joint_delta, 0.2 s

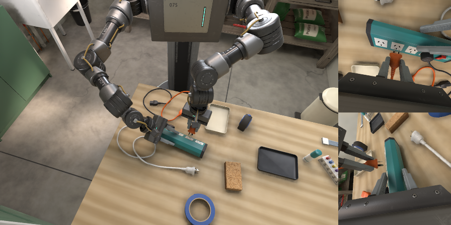R joints 76 27 -80 74 -49 18 -99, 638 -47 854, 9 78 -62, 86 -37 -34, 42. L joints 108 1 -120 80 -60 16 -33, 594 38 873, 13 -5 -99, -40 -92 -1, 26. Torso joints 646. Base. Camera 1014 -47 1667, -53 -3 -85, -4 100 -1

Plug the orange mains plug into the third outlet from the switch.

R499494494493498498497491 L495493495481501507491474 B500500500
